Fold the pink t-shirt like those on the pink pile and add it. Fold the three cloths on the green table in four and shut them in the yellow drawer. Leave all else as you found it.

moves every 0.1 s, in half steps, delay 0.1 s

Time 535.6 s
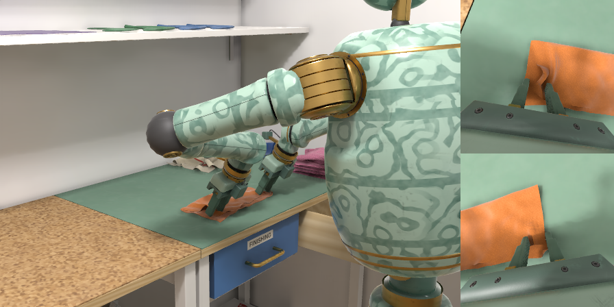C514 R522628640461587531562500579033e610563645 L486627596461587531562500578032e466560523

R507462496 L501464496495512495500
R509462496 L501464496493520496500
R507472496500500498500 L500470498493526496500
R503488495 L500482500493532498500
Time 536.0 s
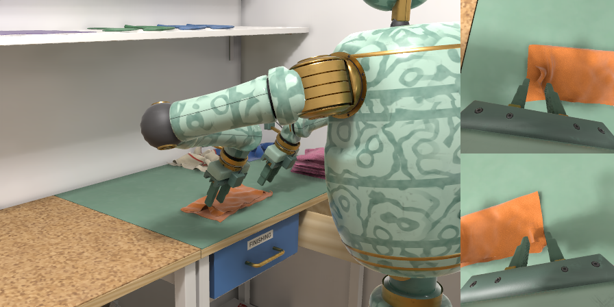C514 R523620639461587531562500579033e611558647 L486619595468590531572501569032e463554520

R503494495500500498500 L497488503492534500500
R503494495500500498503 L497490505492534500503
R503494495498500499500 L495490505494534499500
R502494493498500499500 L493490506494534499500
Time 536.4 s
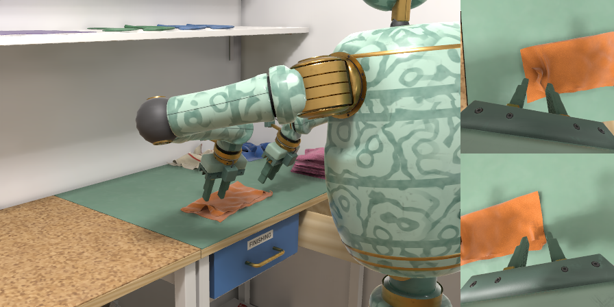C514 R524619638462588530562500579036e611557647 L485617596477592533588505548035e462552517

R502494493500500498500 L493490506494534499500
R502496493499500496500 L494490508492536500500
R504496493 L494490508492536500500
R502496493498500499500 L494492510494534499500
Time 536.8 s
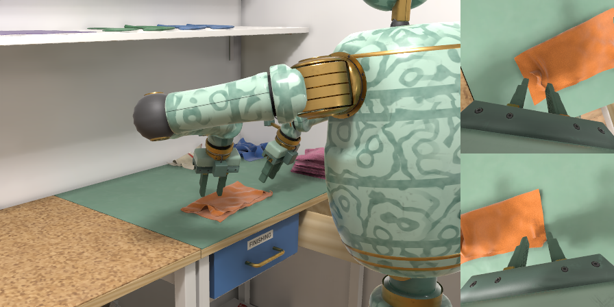C514 R524618637464589529562499579036e610556647 L484615597486594532597506523035e461549515

R502496493 L492492510494534499500
R502496493498500499500 L492492510492536500503e499486506
R502498493 L492492510493536498500e500486508
R502498493500500498503 L492494510494536499500
